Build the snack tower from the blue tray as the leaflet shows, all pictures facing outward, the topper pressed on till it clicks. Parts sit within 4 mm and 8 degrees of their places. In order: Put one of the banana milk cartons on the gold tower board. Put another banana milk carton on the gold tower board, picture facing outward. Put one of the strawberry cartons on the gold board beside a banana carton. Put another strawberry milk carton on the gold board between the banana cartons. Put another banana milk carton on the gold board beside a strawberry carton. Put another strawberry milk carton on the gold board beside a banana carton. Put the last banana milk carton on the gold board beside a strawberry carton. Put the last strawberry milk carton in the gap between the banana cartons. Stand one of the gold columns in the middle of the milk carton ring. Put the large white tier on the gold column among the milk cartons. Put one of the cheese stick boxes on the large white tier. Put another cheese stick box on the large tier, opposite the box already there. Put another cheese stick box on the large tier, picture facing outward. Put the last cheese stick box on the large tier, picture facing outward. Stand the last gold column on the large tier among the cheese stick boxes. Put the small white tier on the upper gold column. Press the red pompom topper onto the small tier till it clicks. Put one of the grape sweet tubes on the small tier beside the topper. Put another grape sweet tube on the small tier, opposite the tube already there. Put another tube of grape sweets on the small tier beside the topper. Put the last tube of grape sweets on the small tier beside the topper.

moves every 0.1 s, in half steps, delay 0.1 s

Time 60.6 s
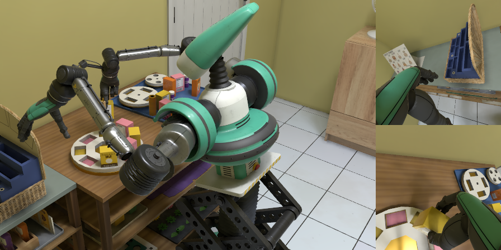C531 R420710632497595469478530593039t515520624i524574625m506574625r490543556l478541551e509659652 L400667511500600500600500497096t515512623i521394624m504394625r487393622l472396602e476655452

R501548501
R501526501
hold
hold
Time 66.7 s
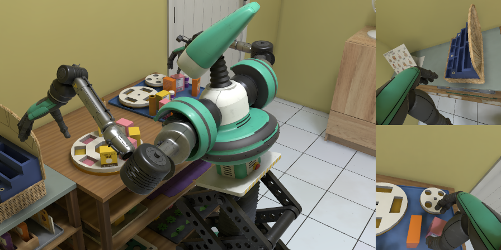C531 R491715743472594482445500583057t515511624i524583626m506583625r490540566l478539559e584669679 L400667511500600501600500497096t515512623i521394624m504394625r487393622l472396602e476655452

R510528513
hold
R500498500
hold
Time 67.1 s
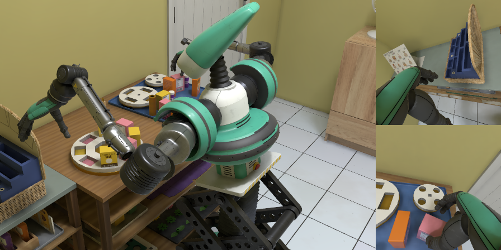C531 R494720748471594481444499583057t515511624i524583626m506583625r490540566l478539559e583671679 L400667511500600500600500497096t515512623i521394624m504394625r487393622l472396602e476655452

R500502500
R500520500
R500540500
R500546500
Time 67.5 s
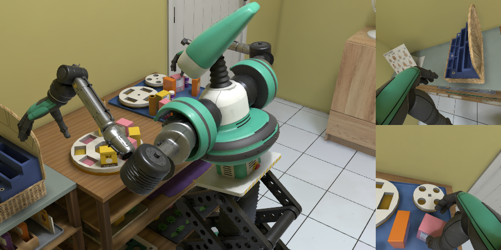C531 R494722748471594481444499583057t515511624i524583626m506583625r490540566l478539559e583671679 L400667511500600501600500497096t515512623i521394624m504394625r487393622l472396602e476655452

R500538500
R500522500
hold
hold
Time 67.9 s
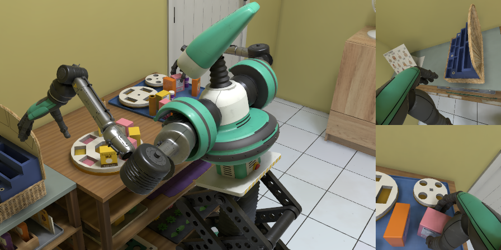C531 R494729748471594481444499583057t515511624i524583626m506583625r490540566l478539559e582673679 L400667511500600500600500497096t515512623i521394624m504394625r487393622l472396602e476655452

Rt500503500i500497500m500497500
Rt500508500i500492500m500491500
Rt500512500i500488500m500488500
Rt500511500i500489500m500489500
Rt500504499i499498499m500498499
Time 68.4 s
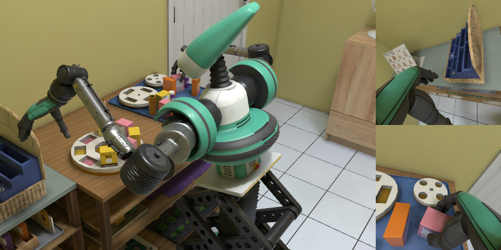C531 R494729748471594481444499583042t515518625i524575626m506575625r490540566l478539559e582673679 L400667511500600500600500497096t515512623i521394624m504394625r487393622l472396602e476655452

Rt501510498i499497499m500497498r500500498l501500498
Rt501516496i499494498m500494497r500500497
Rt501516497l501501497
R500496500t501517497i499491499m500491498r500500497
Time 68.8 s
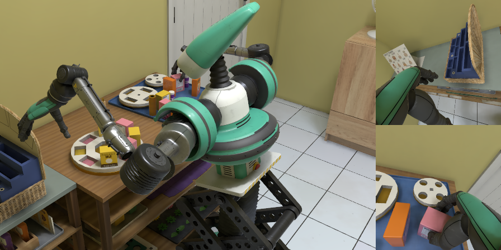C531 R494730748471594481444499583039t515520624i524574625m506574625r490540564l479539558e582673679 L400667511500600500600500497096t515512623i521394624m504394625r487393622l472396602e476655452

R500478500t501516497r500500497l500500498
R500454500l500500498
R500428500i499491498r500500497l500500498
R500408497
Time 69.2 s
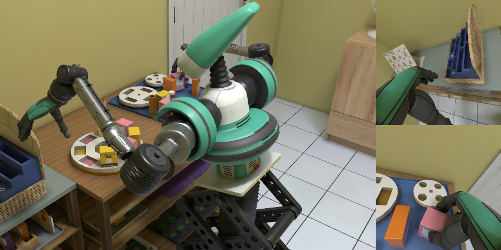C531 R494726748471594481444499583038t515520624i524573626m506573625r491540561l479540555e583672679 L400667511500600500600500497096t515512623i521394624m504394625r487393622l472396602e476655452

R495394491500498500500r500501497l500501498
R489388486500496500500e497468500
R477398470497494500500
R463416452497492500500r499501499l500501498
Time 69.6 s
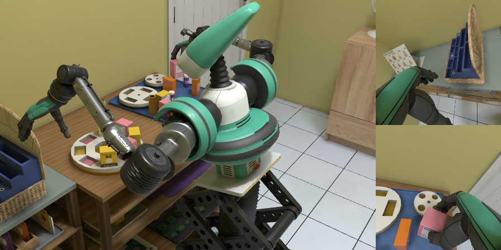C531 R493706747471594481443499582038t515520624i524573625m507573625r491541558l479541553e583668679 L400667511500600500600500497096t515512623i521394624m504394625r487393622l472396602e476655452

R448450431494490500500
R437480416494488500500
R430494409494486500500r500501499
R429498408494486500500e483490502
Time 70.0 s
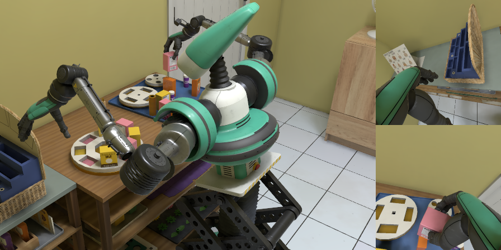C531 R483694734473593477438501578038t515520624i524573625m507573625r490541557l478542551e581664679 L400667511500600500600500497096t515512623i521394624m504394625r487393622l472396602e476655452

R432498408494488500500e476488504
R430496406494488500500e470488503
R430496406494488500500e463492505
R430498406494488500500e457492505
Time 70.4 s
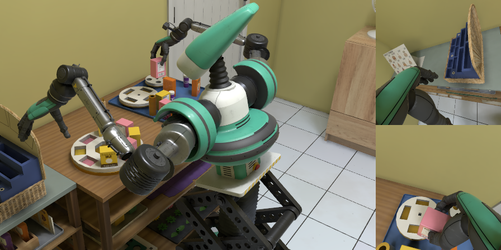C531 R471694717475593472432504573038t515520624i524573625m507573625r490542556l478542551e577663680 L400667511500600500600500497096t515512623i521394624m504394625r487393622l472396602e476655452

R432500408494488500500e456492503
R429496408494490500500e453486500
R429496408494490500500e446486499
R430498406497492500500e442488497
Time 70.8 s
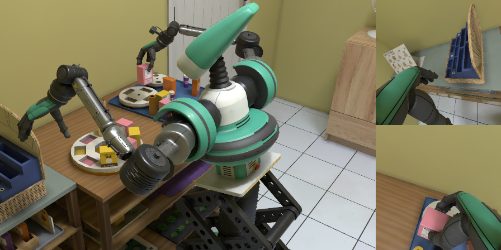C531 R455694695478591466426507566038t515520624i524573625m507573625r490542556l478542551e567660680 L400667511500600500600500497096t515512623i521394624m504394625r487393622l472396602e476655452

R432498408497492500500e439488494
R432498408497492500500e435484490
R432496408497492500500
R430498406497494500500
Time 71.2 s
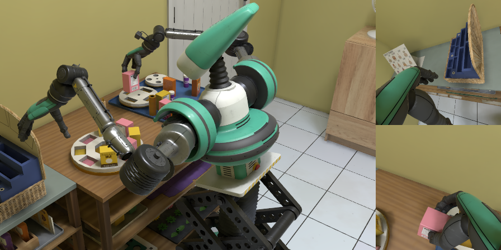C531 R441694675481591462422509562038t515520624i524573625m507573625r490542556l478542551e555658679 L400667511500600500600500497096t515512623i521394624m504394625r487393622l472396602e476655452

R430500406497494500500
R430498406497494500500e427488473
R432498408497496500500e423484465
R432496408497496500500e423486460
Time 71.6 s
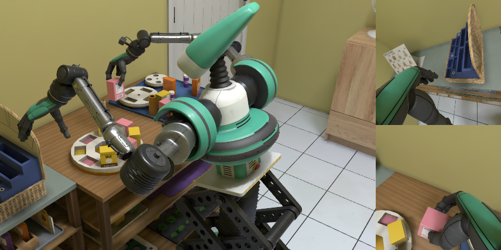C531 R426694656484590460419511557038t515520624i524573625m507573625r490542556l478542551e539656674 L400667511500600500600500497096t515512623i521394624m504394625r487393622l472396602e476655452

R432496408
R432498405499498501500
R432504408499498501500
R436518412e429502440
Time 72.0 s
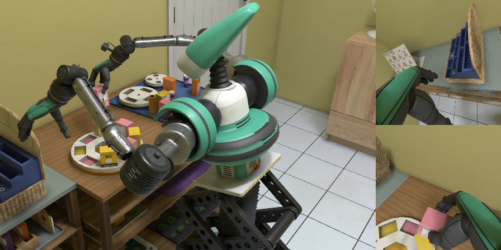C531 R412694636485590458418512555038t515520624i524573625m507573625r490542556l478542551e523654665 L400667511500600500600500497096t515512623i521394624m504394625r487393622l472396602e476655452

R452550435
R471582461501500501500
R489598486
R497590497
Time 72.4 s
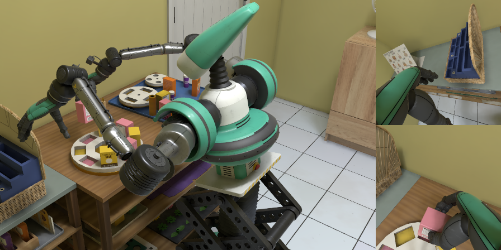C531 R402704622486590458417513555038t515520624i524573625m507573625r490542556l478542551e512658655 L400667510500600501600500497096t515512623i521394624m504394625r487393622l472396602e476655452

R500568500e496526501
R501548499t503517496i500492498m499491497r500501499e497516500
R501524499e500508500
R501508501e500502500
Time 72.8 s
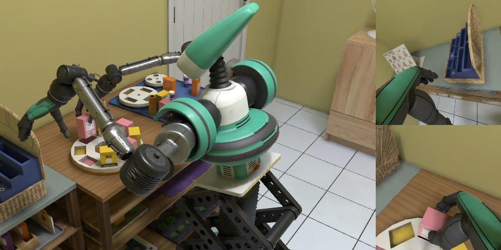C531 R401719621486589458417512555038t515520624i524573625m506573625r490542556l478542551e510664655 L400667511500600500600500497096t515512623i521394624m504394625r487393622l472396602e476655452

hold
hold
R501502501500498500500
R503506500500496500500
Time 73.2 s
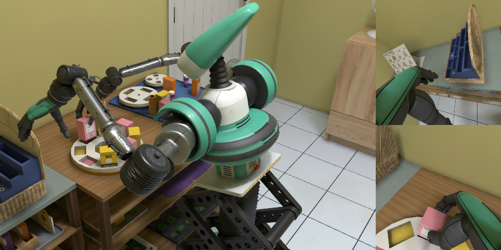C531 R401721621485590458417512555038t516520624i524573625m506573625r490543556l478542551e510664655 L400667511500600500600500497096t515512623i521394624m504394625r487393622l472396602e476655452

R503510500
R500510500
R500508506t500517497i499492499m500492498
R498504507503500500500
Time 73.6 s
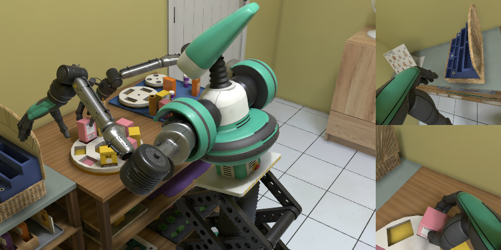C531 R402723622486590458416512553038t516520624i524573625m506573625r490543556l478542551e510666655 L400667511500600500600500497096t515512623i521394624m504394625r487393622l472396602e476655452

R503502500513500505500
R506506486522500509500
R508510482522500509500
R506514483517500506500
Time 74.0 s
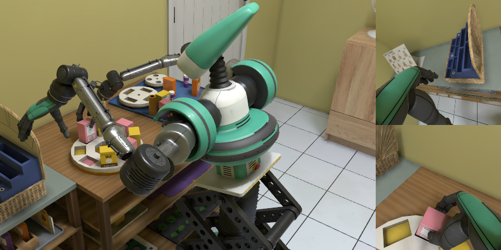C531 R402724621484592465416506554038t516520624i524573625m506573625r490543556l478542551e510664655 L400667511500600500600500497096t515512623i521394624m504394625r487393622l472396602e476655452

R505512490
R503510494
hold
hold
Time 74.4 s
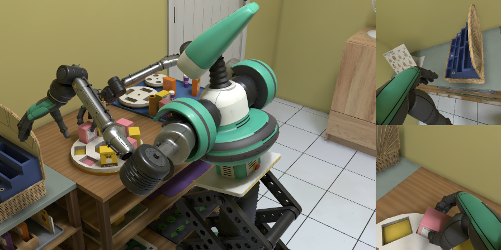C531 R402727619481594472416499554038t515520624i524573625m506573625r490543556l478542551e509663654 L400667511500600500600500497096t515512623i521394624m504394625r487393622l472396602e476655452

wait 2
R500502500t500509499i500496500m500496499
Rt500499500i500499500m500499500
Ri500501500m500501500
Rt500499500i500502500m500502500
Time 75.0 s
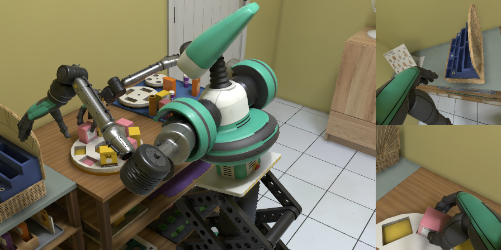C531 R402727619481594472416499554040t515519625i524574626m506574625r490543556l478542551e509664654 L400667511500600501600500497096t515512623i521394624m504394625r487393622l472396602e476655452

Rt500498500i500502500m500502500
Rt500497500i500503500m500503500
Rt500495500i500504500m500504500r500499504l500499503
Rt500497500r500499503
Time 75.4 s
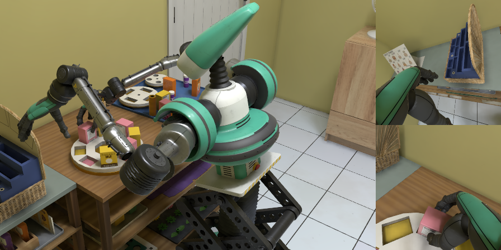C531 R402728619481594472416499554045t515516625i524577626m506577626r490543556l478542551e509664654 L400667511500600500600500497096t515512623i521394624m504394625r487393622l472396602e476655452

Rr500498507l501498506
Rr500499504l500499503
R501484501t500497500i499504500m500504500
R504458504r500500502l500500502e508472503
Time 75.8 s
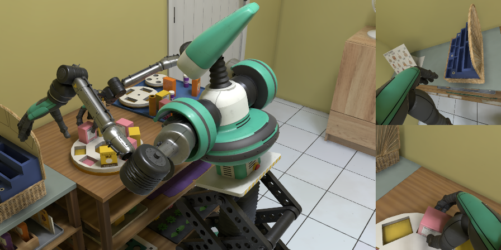C531 R402727619481594472416499554050t515514625i524579626m506580626r490541562l478540556e509664654 L400667511500600500600500497096t515512623i521394624m504394625r487393622l472396602e476655452

R518440519m500503500
R540442539500502500500r500500502
R561462561500504500500r500500502l500500502
R572482575e576480560
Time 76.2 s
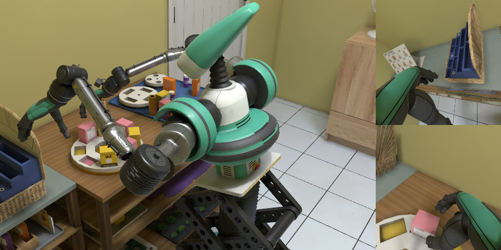C531 R408717625480594472416499555057t515511625i523583626m506583625r490541564l478539558e514658658 L400667510500600501600500497096t515512623i521394624m504394625r487393622l472396602e476655452

R578496583500502500500e583486559
R581502586500504497500r500499501l501500501e588494555
R583500584500504497500e591500549
R583500584e592502542
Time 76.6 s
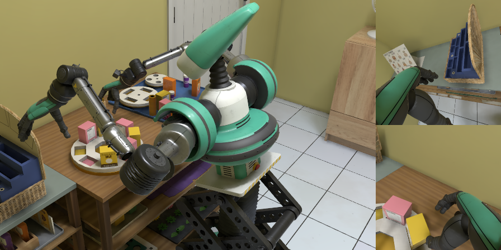C531 R423716642480594473418499557057t515511625i523583626m506583625r490540566l479539560e530655670 L400667511500600501600500497096t515512623i521394624m504394625r487393622l472396602e476655452

R583502584500502500500e594504535
R581502586500504500500e593508528
R580500584e596512522
R581502583499504499500e592514515
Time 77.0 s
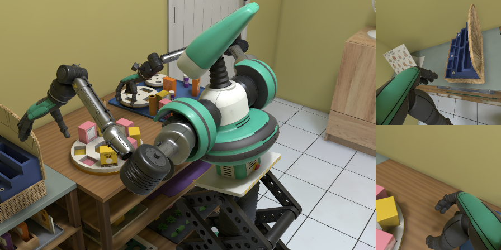C531 R440716659478594473419498559057t515511625i523583626m506583625r490540566l479539560e550656677 L400667511500600501600500497096t515512623i521394624m504394625r487393622l472396602e476655452

R581502583499504499500e592516509
R581500583e589520504
R581502583501502499500e586522498
R580502584501504499500e579520494
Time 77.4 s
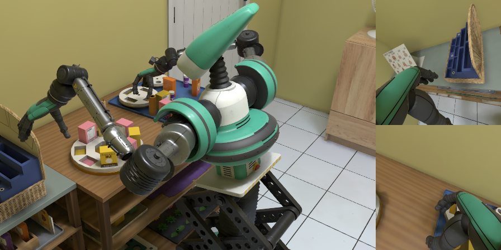C531 R456716676478594473421499561057t515511625i523583626m506583625r490540566l479539560e569659680 L400667511500600501600500497096t515512623i521394624m504394625r487393622l472396602e476655452

R577502581500504500500e572520489
R573508574499504499500
R563514564
R548524548
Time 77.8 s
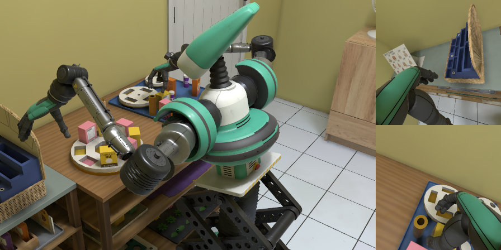C531 R472717693478594474423499563057t515511625i523583626m506583625r490540566l479539560e585664678 L400667511500600501600500497096t515512623i521394624m504394625r487393622l472396602e476655452

R529520530500502500500
R512512513
hold
hold
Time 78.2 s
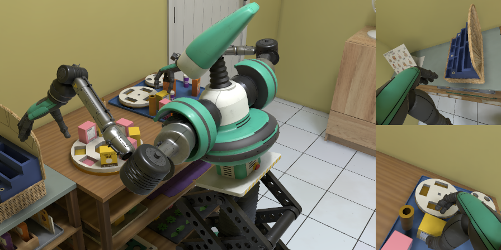C531 R477721698477594474423499564057t515511625i523583626m506583625r490540566l479539560e590667677 L400667511500600500600500497096t515512623i521394624m504394625r487393622l472396602e476655452

hold
hold
hold
R497498500
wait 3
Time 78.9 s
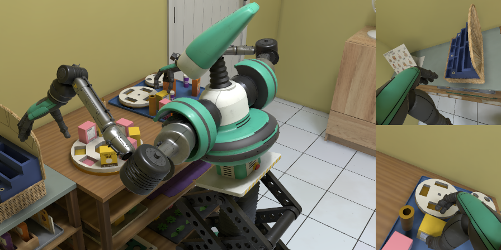C531 R477721698478594474423499564057t515511625i523583626m506583625r490540566l479539560e589667677 L400667511500600500600500497096t515512623i521394624m504394625r487393622l472396602e476655452

R500520500
R500540500
R500546500
R500536500
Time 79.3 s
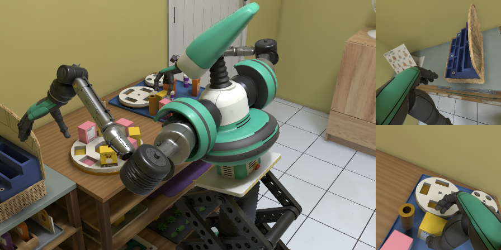C531 R476725698478594474423499564057t515511625i523583626m506583625r490540566l479539560e589667677 L400667511500600501600500497096t515512623i521394624m504394625r487393622l472396602e476655452

R501522499
hold
hold
Rt500502500i500498500m500497500
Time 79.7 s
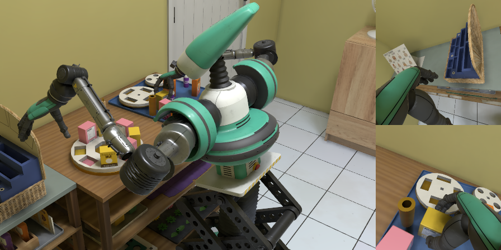C531 R476730698478594474423499564057t515511625i523583626m506583625r490540566l479539560e588668677 L400667511500600500600500497096t515512623i521394624m504394625r487393622l472396602e476655452

Rt500508500i500492500m500491500
Rt500511500i500489500m500488500
Rt500511500i500488500m500489500
Rt500504500i500494500m500498500
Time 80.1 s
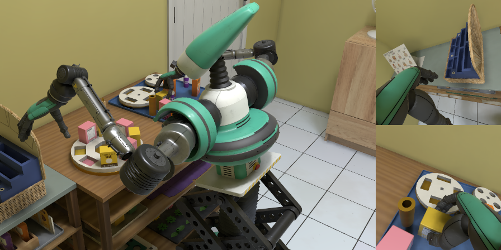C531 R476730698478594474423499564041t515519625i523575626m506574626r490540566l479539560e588668677 L400667511500600500600500497096t515512623i521394624m504394625r487393622l472396602e476655452

Rt500503499i500498499m500498499
Rt501510498i500496499m500495498r500501498l500500498
Rt501517496i499493498m500492497r500500497
R500496500t501518496i499492498m499491497l501500497
R500478500t501518496i499490498m499490497r500500497
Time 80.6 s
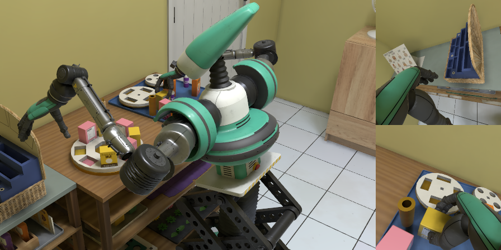C531 R477730698478594474423499564038t515520624i524573625m507573625r490540564l479539558e588668677 L400667511500600500600500497096t515512623i521394624m504394625r487393622l472396602e476655452

R500456500r500500497l501500497
R500430500e506486497
R499410499r500500497l500500498e506478497
R496396496500498500500l500500498
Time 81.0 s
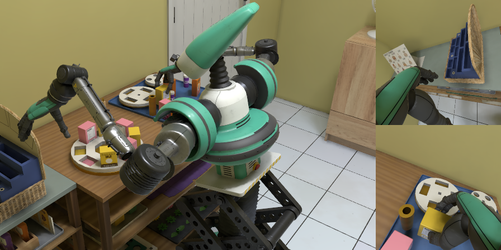C531 R477720698477594474423499564038t515520624i524573625m506573625r491540561l480539555e589667677 L400667511500600500600500497096t515512623i521394624m504394625r487393622l472396602e476655452

R492392488500496500500r500500497l500500498
R479398475501492499500
R466412458501488499500r499501498l500501498
R449446438501484499500e459466506
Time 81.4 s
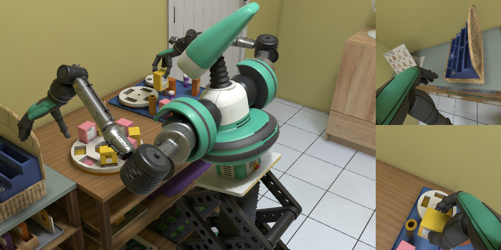C531 R474699695479594474421499561038t515520624i524573625m506573625r491540558l479540553e588663677 L400667511500600500600500497096t515512623i521394624m504394625r487393622l472396602e476655452

R436478420501480499500
R429496413501478499500t502518496r500502499l500501499
R429498410501478499500
R429498410501478499500e428474502
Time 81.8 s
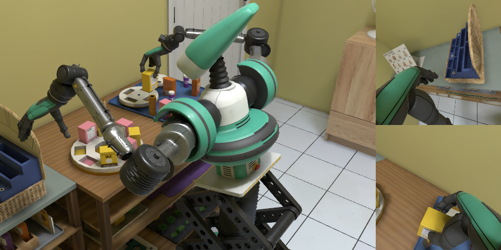C531 R461695678484595473413499549038t515520624i524573625m506573625r490542557l479541551e577656678 L400667511500600500600500497096t515512623i521394624m504394625r487393622l472396602e476655452

R429498410501476501500e424474498
R427498412501476501500e422476494
R430500412501478499500e420484491
R429498413503478500500e414486485
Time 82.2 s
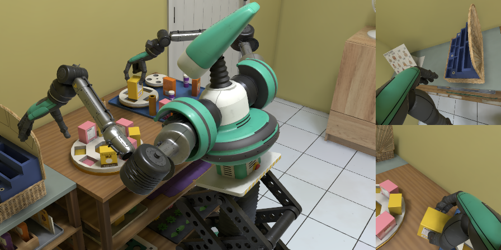C531 R447695660489595472406499534038t515520624i524573625m506573625r490542556l478541551e562651678 L400667511500600500600500497096t515512623i521394624m504394625r487393622l472396602e476655452

R429496413501478501500e416490481
R429500410501478501500e414496477
R429498410503478500500e413496469
R429496410503478500500e412496462
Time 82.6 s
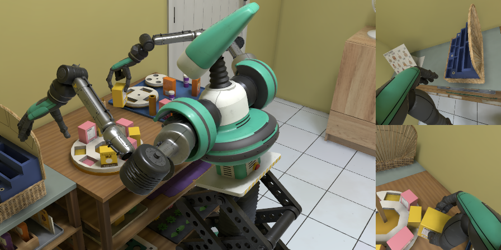C531 R432695641494596472402499519038t515520624i524573625m506573625r490542556l478541551e544649674 L400667511500600500600500497096t515512623i521394624m504394625r487393622l472396602e476655452

R430498412501478501500e412502457
R430498412501478501500e415506451
R430500412501478501500e414512444
R429498413503478503500e414514435
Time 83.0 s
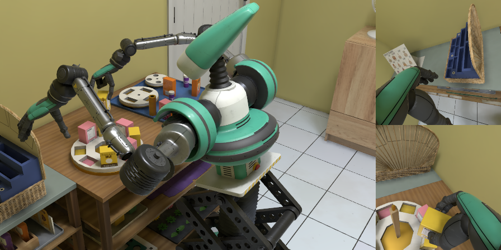C531 R418695623499596473400500502038t515520624i524573625m506573625r490542556l478541551e525650665 L400667511500600500600500497096t515512623i521394624m504394625r487393622l472396602e476655452

R430500412503478503500
R430504412501478501500
R433518418501480501500
R452552441501486501500
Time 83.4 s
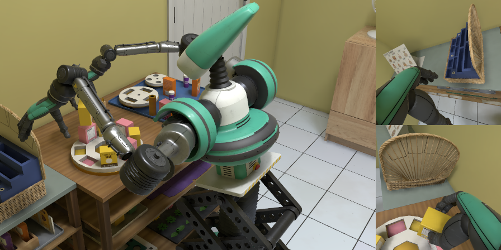C531 R405695607503597474401500488038t515520624i524573625m506573625r490542556l478541551e508654650 L400667511500600500600500497096t515512623i521394624m504394625r487393622l472396602e476655452

R471584467501492501500
R489596488e486562491
R496586498e496562501
R500568500501500501500
